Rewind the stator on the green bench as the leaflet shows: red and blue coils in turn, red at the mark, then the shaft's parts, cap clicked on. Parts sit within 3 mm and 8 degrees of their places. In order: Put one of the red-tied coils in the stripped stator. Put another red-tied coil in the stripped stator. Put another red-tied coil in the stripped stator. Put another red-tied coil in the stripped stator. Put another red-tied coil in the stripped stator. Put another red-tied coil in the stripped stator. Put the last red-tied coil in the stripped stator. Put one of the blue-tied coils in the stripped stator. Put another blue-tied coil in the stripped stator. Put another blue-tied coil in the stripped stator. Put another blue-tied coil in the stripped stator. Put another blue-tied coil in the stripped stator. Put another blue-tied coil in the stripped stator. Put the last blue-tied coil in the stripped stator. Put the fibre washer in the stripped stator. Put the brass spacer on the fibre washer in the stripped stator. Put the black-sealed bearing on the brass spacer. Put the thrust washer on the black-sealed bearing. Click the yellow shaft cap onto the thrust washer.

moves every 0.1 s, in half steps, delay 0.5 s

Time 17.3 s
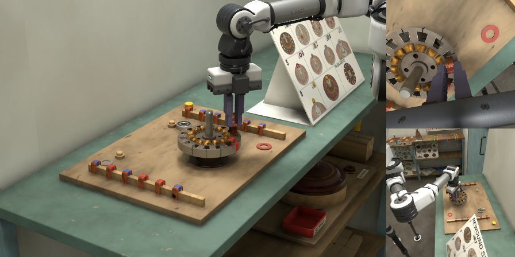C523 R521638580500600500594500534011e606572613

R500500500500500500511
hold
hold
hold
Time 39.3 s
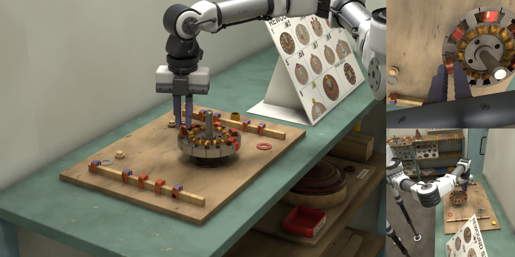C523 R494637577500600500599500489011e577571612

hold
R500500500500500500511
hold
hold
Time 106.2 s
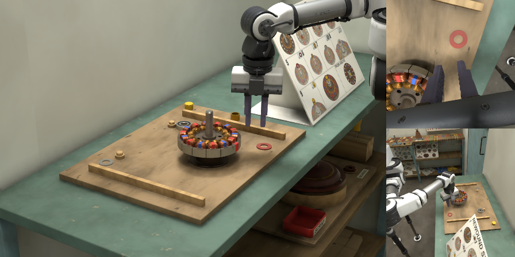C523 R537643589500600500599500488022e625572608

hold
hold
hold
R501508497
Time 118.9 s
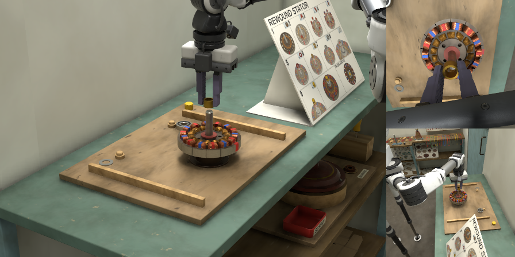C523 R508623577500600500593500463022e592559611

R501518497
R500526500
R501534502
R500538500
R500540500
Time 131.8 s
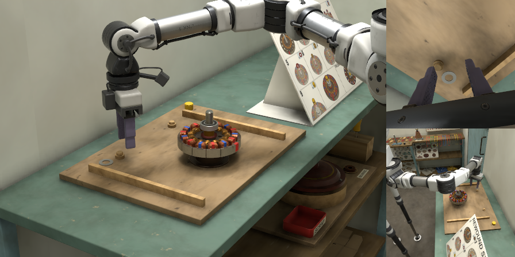C523 R458646572501600500542500409046e542578598

hold
R502508499
R502516499
R502522499
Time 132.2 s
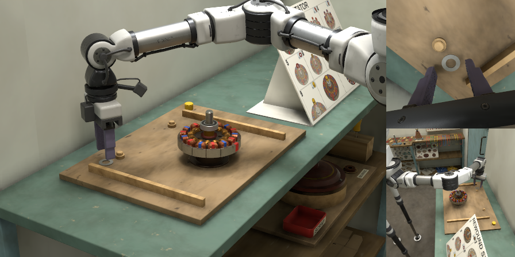C523 R450650571500600500547500412046e537581595

R500522500
R500518500
R500514500
hold
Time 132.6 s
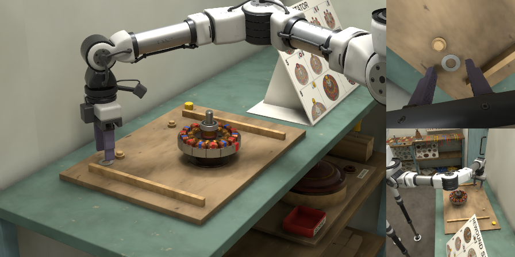C523 R450652571500600500547500412046e537582595

hold
R500502500500500500460
R500502500500500500460
R500502500500500500460
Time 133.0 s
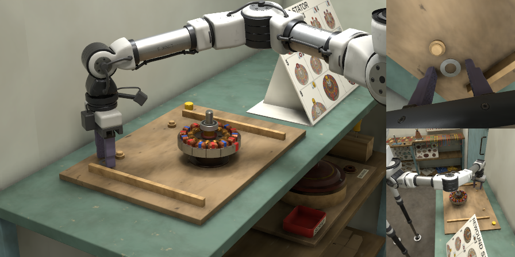C523 R450656571500600501547500412046e537583595

hold
R498502501500500500464
hold
R500502500
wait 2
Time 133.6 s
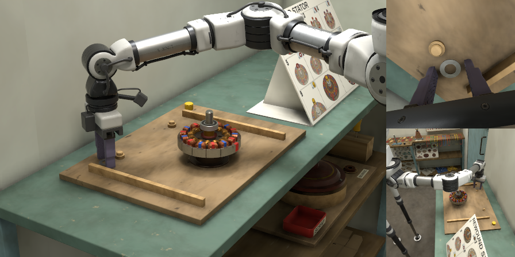C523 R450656571500600500547500412031e537584595

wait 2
R503484501
R507464500
R523446502
R544440503
R568438507
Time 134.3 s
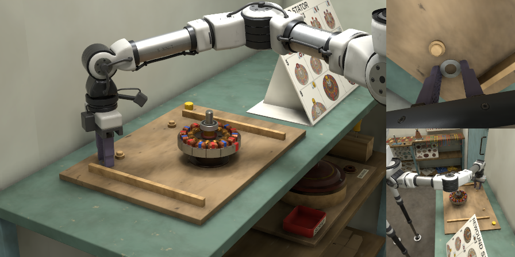C523 R450656571500600500547500412031e537584595

R584438506
R597440508
R601442507
R602446509e592472534
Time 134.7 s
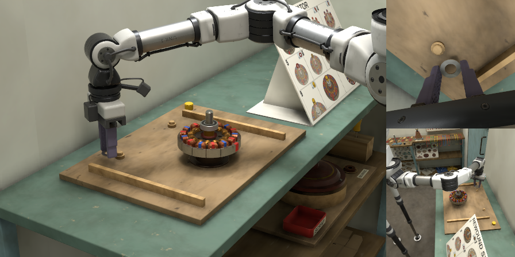C523 R455647572500600501547501412031e541578598

R601450507
R603456506
R601462507
R594472507
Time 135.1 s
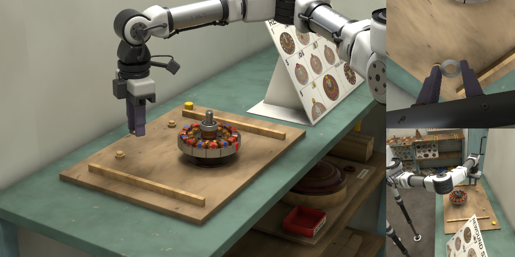C523 R473635573499600501547501412031e558570606

R580482507
R557496504
R535504504
R517506501
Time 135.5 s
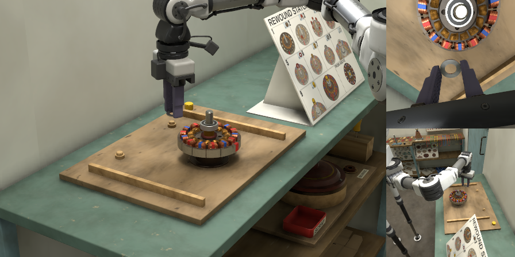C523 R493626574499600500547501412031e577565611

hold
hold
hold
R504504502
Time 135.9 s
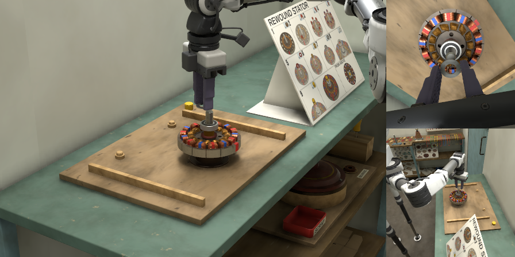C523 R506624575500600500547500412031e589564612

R508510505
R508514505
R502518503
R500530500
R499540498
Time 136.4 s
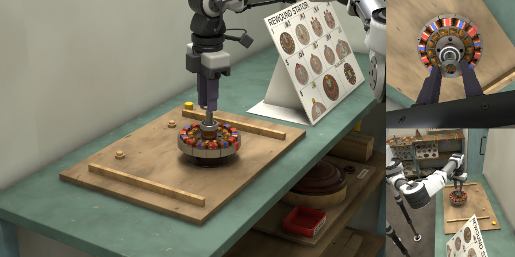C523 R507624575500600500547500412031e590564612

R500534500
R500520500
R500508500
hold
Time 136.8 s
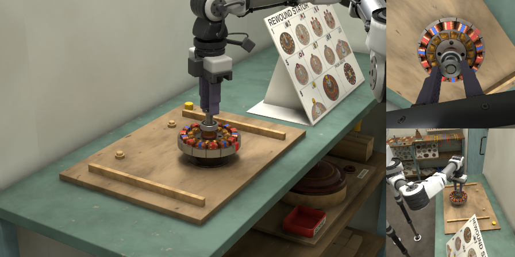C523 R508628576500600500547500412031e591566612

hold
R500500500500500500510
R500500500500500500507
hold
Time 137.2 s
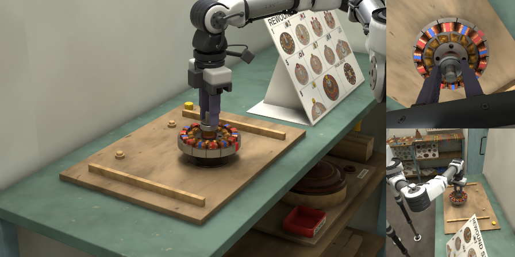C523 R508633576500600500547500412031e590568613

hold
hold
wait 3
R500474500
R500450500
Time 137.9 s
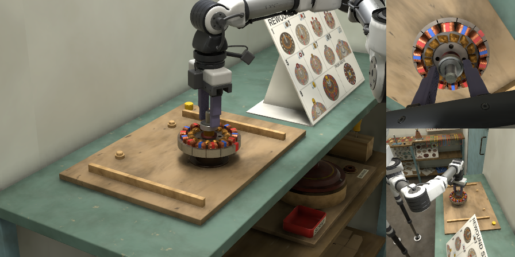C523 R508633576500600500547500412038e590568613

R499438503
R499448510500498500500
R495470527500496500500
R493492549500494500500
R488512576500492500500
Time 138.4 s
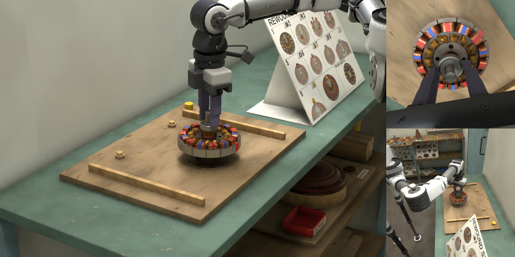C523 R508630576500600500547500412038e591566612

R483526598500492500500
R482534610500490500500
R481536616500488500500
R482536618500488500500
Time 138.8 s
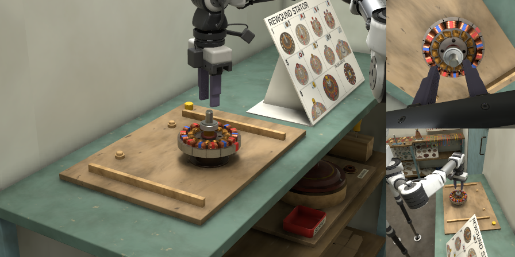C523 R507622579500600500548500412038e592563612

R482536618502488499500
R481536616503488501500
R481538616501488502500
R481538616501490502500
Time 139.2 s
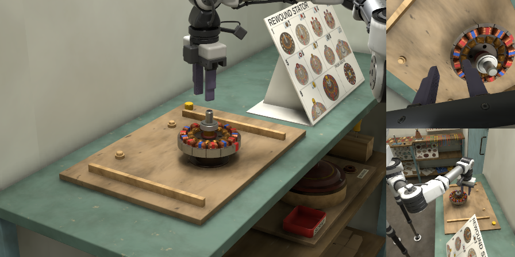C523 R504627599500600500554500416038e594569613

R480538614500490500500
R480542604502490499500
R484546591503490501500
R487544565
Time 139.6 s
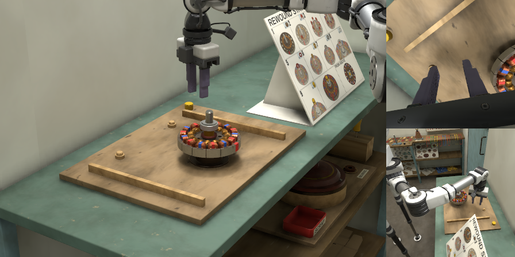C523 R500634622500600500561500421038e590575614

R491538541501496502500
R496524519
hold
hold
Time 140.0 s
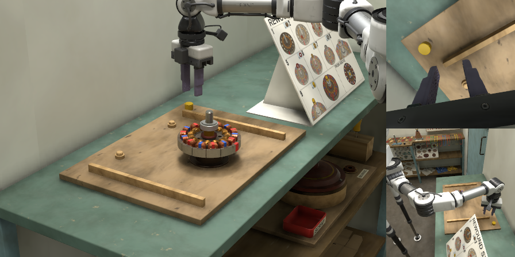C523 R497642644501600499566499425038e581581614

hold
hold
R498512501
R498522501
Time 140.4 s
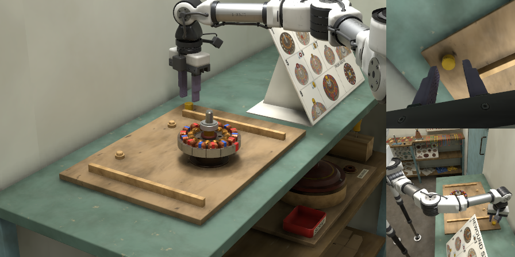C523 R495649652500600499568500427038e577584614

R498528501
R500526500
R500520500
R500514500
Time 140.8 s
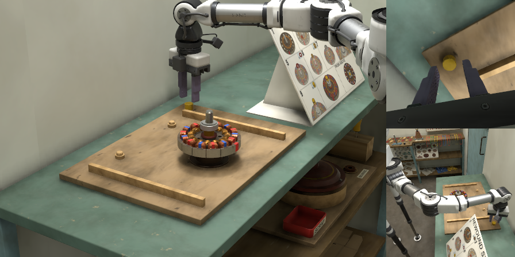C523 R495649652500600500568500427038e577585614

hold
hold
hold
R500500500500500500462
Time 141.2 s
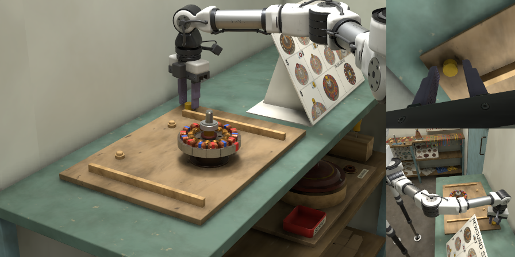C523 R495654652500600500568500427038e577587614

hold
hold
hold
hold
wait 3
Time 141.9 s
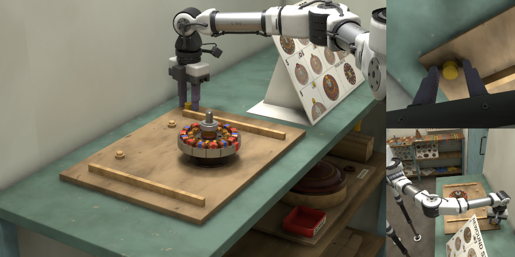C523 R495655652500600500568500427038e577588614

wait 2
R501488490
R504474476
R508460452
R511456432
R516452412
R517448399
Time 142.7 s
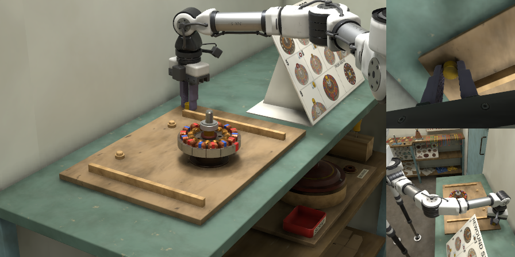C523 R495655652500600500568500427022e577587614

R517444392
R517444392
R517446392e527472497
R517450392499500498500
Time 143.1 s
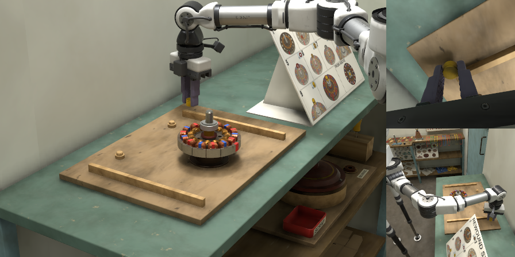C523 R497647641500600500568501427022e585582615

R517452392
R516456391
R519462391
R517468392
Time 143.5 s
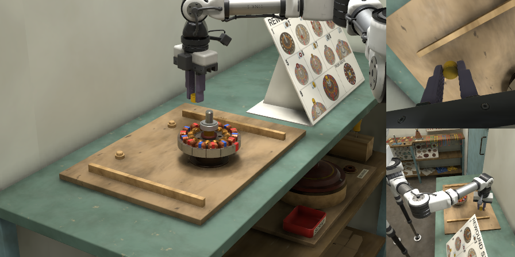C523 R500636620499600500568501427022e592575614

R515474403500500500500
R512484414
R509496440
R506504461
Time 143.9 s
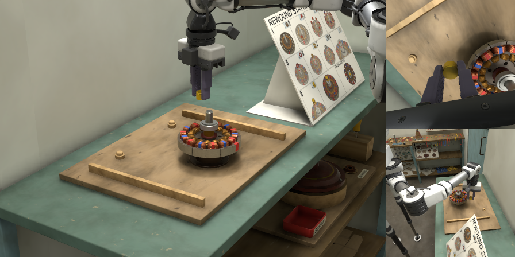C523 R504627599500600501568500427022e593569613

R503504482
hold
hold
hold
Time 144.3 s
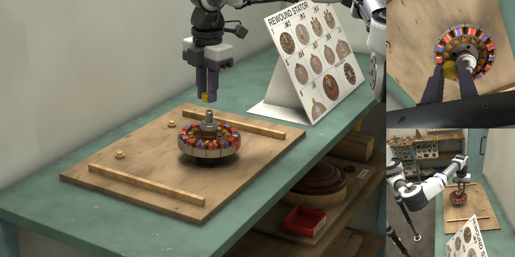C523 R507623580500600501568501427022e592565612

R499506498
R499510494
R499514494
R501516497
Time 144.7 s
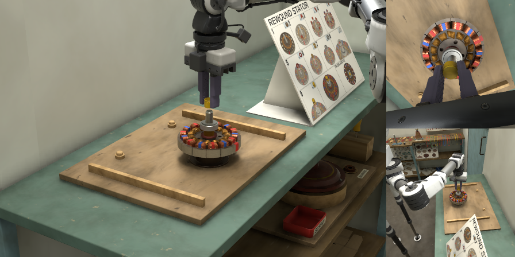C523 R508623577500600500568500427022e591565612

R500518500
R500520500
R500518500
R500518500
R500516500
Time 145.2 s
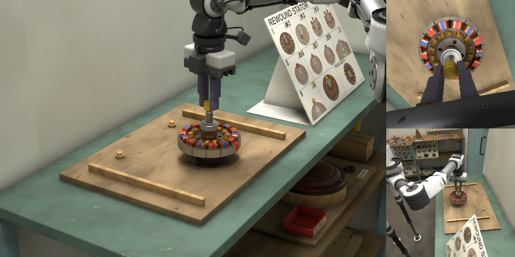C523 R507625576500600500568500427022e590566612

R500518500
R498518501
hold
hold
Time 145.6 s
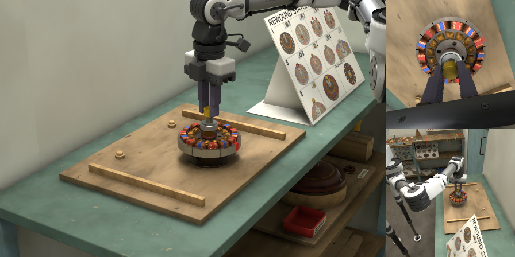C523 R508629576500600500568500427022e590567613

R498506501
R498496501
R498494501
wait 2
R498494501500500500512
